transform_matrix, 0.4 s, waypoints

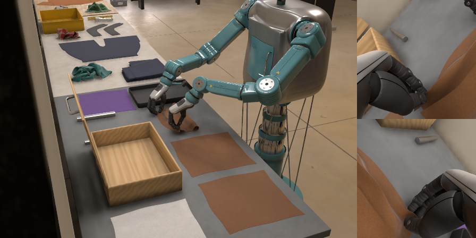R 609 -94 864, 2 0 -100, 96 29 2, 9, tips 16 37 123, 21 61 125, 4 62 125. L 580 104 885, 0 0 -100, -99 13 0, 0, tips 15 -46 122, 21 -54 125, 4 -50 123. Base. Camera 1080 1492 1736, -30 -82 -48, -94 34 0
right matrix: -0.288 0.958 0.015 0.609 0.958 0.288 0.005 -0.094 0.000 0.016 -1.000 0.864; gripper: 0.009; thumb: 0.016 0.037 0.123; index: 0.021 0.061 0.125; middle: 0.004 0.062 0.125
left matrix: -0.131 -0.991 0.003 0.580 -0.991 0.131 0.000 0.104 0.000 -0.003 -1.000 0.885; gripper: 0.000; thumb: 0.015 -0.046 0.122; index: 0.021 -0.054 0.125; middle: 0.004 -0.050 0.123
base: 0.000 0.000 0.000

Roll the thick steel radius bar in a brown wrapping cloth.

right matrix: -0.287 0.958 0.012 0.608 0.958 0.287 0.003 -0.095 -0.001 0.012 -1.000 0.863; gripper: 0.000; thumb: 0.016 0.046 0.120; index: 0.021 0.056 0.123; middle: 0.004 0.059 0.124
left thumb: 0.019 -0.073 0.107; index: 0.019 -0.032 0.114; middle: 0.005 -0.044 0.119
